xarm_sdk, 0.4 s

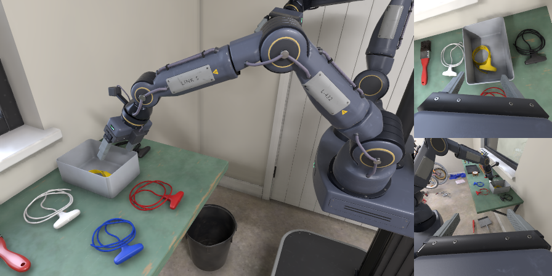R 414 -132 1210, 26 84 -47, 97 -24 10, 110. L 690 411 969, 50 11 -86, -19 -95 -24, 84. Camera 194 896 1402, 35 -78 -51, -91 -42 1
right.set_servo_cartesian([414.0, -131.6, 1209.8, 168.6, -61.1, 86.0])
right.set_gripper_position(850)
left.set_servo_cartesian([689.7, 411.4, 969.3, -164.6, -27.3, -18.3])
left.set_gripper_position(649)

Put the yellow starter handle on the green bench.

right.set_servo_cartesian([414.0, -131.5, 1209.8, 168.4, -61.1, 86.1])
left.set_servo_cartesian([694.8, 412.2, 959.5, -168.9, -24.6, -16.4])
left.set_gripper_position(626)
